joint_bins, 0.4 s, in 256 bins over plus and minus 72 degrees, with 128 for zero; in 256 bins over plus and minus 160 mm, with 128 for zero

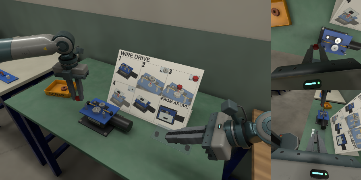R joints -5 70 15 111 -63 75 -55, 482 -393 1027, 25 76 -60, 95 -32 -1, 13. L joints 85 15 -84 82 -96 94 70, 661 26 969, 0 0 -100, 6 -100 0, 24. Torso joints 726. Base. Camera 142 -337 1445, 79 15 -60, 19 -98 2

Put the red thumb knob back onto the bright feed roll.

128 128 128 128 128 128 128 1 128 115 128 123 127 128 153 0 128 128 128 128
